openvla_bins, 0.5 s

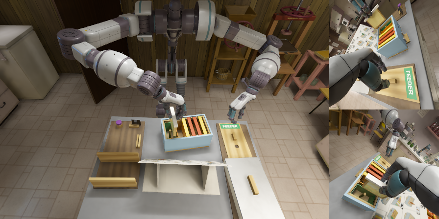R 49 28 915, 1 74 67, 99 -11 11, 14, tips 22 40 154, 31 75 156, 5 75 155. L 430 52 1048, 14 82 56, 88 -37 31, 31, tips 21 -32 153, 30 -84 155, 6 -84 154. Base. Camera 954, 0 -68 -73

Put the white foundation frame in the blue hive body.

156 129 151 128 130 130 0 128 128 128 128 128 128 128 128 128 128 128 128 128 128 128 66 128 128 128 128 128 128 128 128 128 128 128 128
